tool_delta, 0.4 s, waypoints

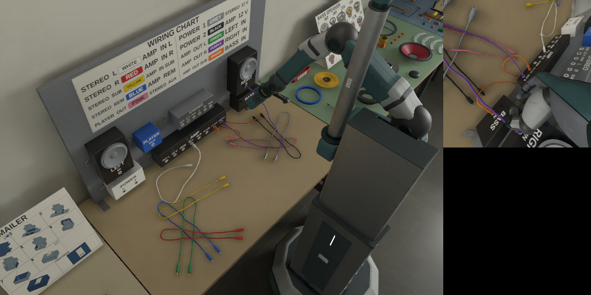R 148 1158 1238, 7 66 75, -81 47 -35, 10, tips 18 29 106, 18 65 108, 6 43 74. Base. Camera 1326, 0 77 64, 100 0 0

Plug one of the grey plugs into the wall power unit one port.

R556507480498527544501t500500500i500501500m500500500 B500500500
